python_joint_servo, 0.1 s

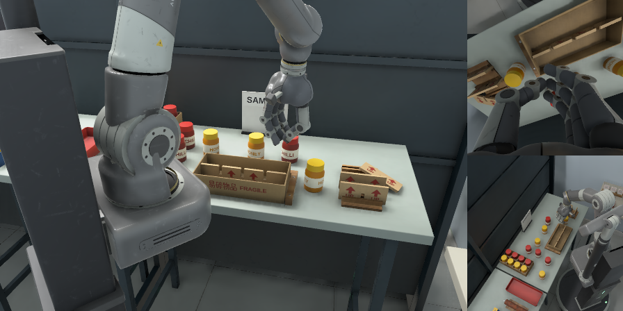R joints -12 10 -5 124 -3 51 -120, 482 90 156, 3 11 -99, -30 95 10, 0, tips 0 -9 175, 30 6 177, 0 11 179, -30 7 178. Torso joints 765. Camera -133 -603 591, 48 74 -48, 83 -55 -1
arm.servo_j([-0.218, 0.178, -0.085, 2.158, -0.056, 0.897, -2.101])
arm.gripper.move(0.000)
arm.move_thumb(0.000, -0.009, 0.175)
arm.move_index(0.030, 0.006, 0.177)
arm.move_middle(0.000, 0.011, 0.179)
arm.move_ring(-0.030, 0.007, 0.178)
torso.move(0.765)

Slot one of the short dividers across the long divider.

arm.servo_j([-0.197, 0.223, -0.118, 2.117, -0.042, 0.894, -2.017])
arm.gripper.move(0.014)
arm.move_thumb(0.000, -0.022, 0.176)
arm.move_index(0.030, 0.020, 0.178)
arm.move_middle(0.000, 0.019, 0.178)
arm.move_ring(-0.030, 0.020, 0.178)
